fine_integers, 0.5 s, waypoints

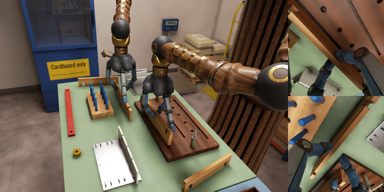R 592 -156 946, 0 0 -100, -98 17 0, 28, tips 0 -24 179, 146 0 157, 0 24 179, -146 0 157. L 508 71 933, 6 8 -99, -99 -12 -7, 5, tips 0 12 177, 121 0 175, 0 -13 178, -128 0 172. Base. Camera 829 722 1475, -32 -78 -53, -94 35 5
59166,-15587,94635,20179,-24045,-31,2801,0,-2374,17877,14586,2,15743,1,2386,17900,-14609,2,15749,50750,7118,93345,-22778,20140,159,495,0,1204,17745,12060,-43,17532,17,-1251,17785,-12775,10,17194,0,0,0

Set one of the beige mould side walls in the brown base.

59160,-15583,94642,20177,-24044,-28,2914,0,-2371,17881,14643,2,15789,1,2469,17824,-14639,2,15763,50273,7167,93139,-22838,19997,-30,0,0,-1600,15643,11967,27,17580,-2,2873,14267,-12952,7,17140,1,-2,2
